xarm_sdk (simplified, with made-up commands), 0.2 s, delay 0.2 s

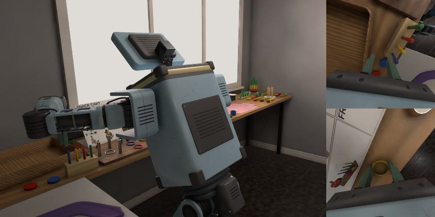R 454 -429 17, 0 0 -100, -77 -64 0, 46. L 520 346 154, 0 -1 -100, -99 -11 0, 33. Base. Camera -692 778 584, 71 -67 -22, -69 -72 -4
right.set_servo_cartesian([454.1, -429.1, 17.4, -179.8, -0.1, -50.0])
right.set_gripper_position(359)
left.set_servo_cartesian([519.8, 346.0, 154.2, 180.0, -0.8, -83.7])
left.set_gripper_position(256)
base.move(0.0, 0.0, 0.0)

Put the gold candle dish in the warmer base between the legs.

right.set_servo_cartesian([454.1, -424.1, 37.4, -179.8, -0.1, -48.0])
right.set_gripper_position(334)
